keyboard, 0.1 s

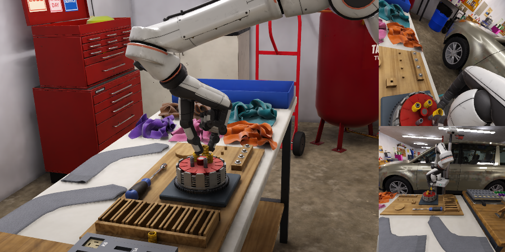R 23 363 976, 1 100 1, 89 -1 45, 2, tips 21 50 176, 22 84 178, 10 64 89, -14 61 80, -31 59 72. Base. Camera 506, -1 30 95, 100 4 0

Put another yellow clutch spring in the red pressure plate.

> f1 x2
